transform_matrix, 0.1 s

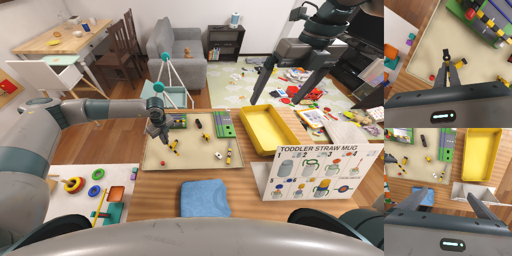R 444 -277 422, 0 0 -100, 0 -100 0, 128. L 509 140 73, 0 1 -100, 68 -73 -1, 9. Camera 130 -2 696, 60 -1 -80, -2 -100 0
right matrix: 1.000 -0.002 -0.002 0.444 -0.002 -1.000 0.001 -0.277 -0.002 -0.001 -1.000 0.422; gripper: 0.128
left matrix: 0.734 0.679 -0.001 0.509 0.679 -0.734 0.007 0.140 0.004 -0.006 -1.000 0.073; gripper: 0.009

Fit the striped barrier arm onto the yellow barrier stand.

right matrix: 1.000 -0.002 -0.001 0.444 -0.002 -1.000 0.002 -0.277 -0.001 -0.002 -1.000 0.422
left matrix: 0.473 0.881 -0.003 0.521 0.881 -0.473 -0.001 0.082 -0.003 -0.002 -1.000 0.079; gripper: 0.000
